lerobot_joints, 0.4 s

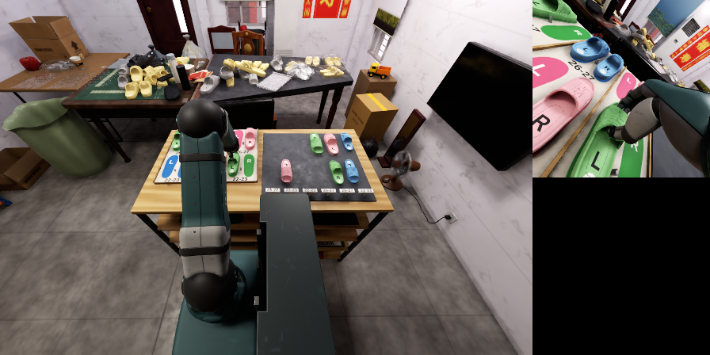R joints 87 42 100 -3 2, 114 -629 56, 3 -7 -100, 3 -100 7, 31, tips 15 24 123, 21 70 125, 4 70 125. Torso joints 599. Base. Head -90 50. Camera -60 96 746, 0 -64 -77, -100 0 0
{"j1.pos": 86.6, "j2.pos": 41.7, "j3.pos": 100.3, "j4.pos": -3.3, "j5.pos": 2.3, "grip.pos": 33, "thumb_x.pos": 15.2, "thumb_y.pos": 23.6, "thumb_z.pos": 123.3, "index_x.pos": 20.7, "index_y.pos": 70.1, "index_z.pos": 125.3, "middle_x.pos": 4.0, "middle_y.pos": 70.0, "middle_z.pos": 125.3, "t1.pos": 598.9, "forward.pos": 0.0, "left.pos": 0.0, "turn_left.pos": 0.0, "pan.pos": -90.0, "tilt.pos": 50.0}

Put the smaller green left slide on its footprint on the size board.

{"j1.pos": 86.6, "j2.pos": 42.9, "j3.pos": 100.3, "j4.pos": -4.5, "j5.pos": 2.3, "grip.pos": 18, "thumb_x.pos": 15.4, "thumb_y.pos": 32.0, "thumb_z.pos": 122.1, "index_x.pos": 20.5, "index_y.pos": 61.5, "index_z.pos": 123.4, "middle_x.pos": 4.1, "middle_y.pos": 65.7, "middle_z.pos": 124.1, "t1.pos": 598.9, "forward.pos": 0.2, "left.pos": 0.0, "turn_left.pos": 0.0, "pan.pos": -89.9, "tilt.pos": 50.0}
